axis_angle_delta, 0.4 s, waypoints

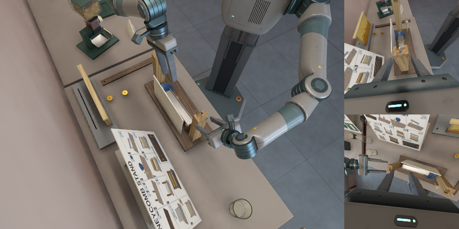R 637 -189 493, 17 30 -94, -47 -81 -34, 53. L 686 7 304, -41 -57 -71, -81 59 0, 66. Base. Camera 1086 12 1178, -39 -16 -91, -40 91 1

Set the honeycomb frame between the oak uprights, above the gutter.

right position: 0.8 -9.5 -5.7; rotation: -0.07 -0.42 0.91 17.4
left position: -1.9 4.4 0.4; rotation: 0.31 -0.11 0.94 19.1
base: 0.0 0.0 0.0
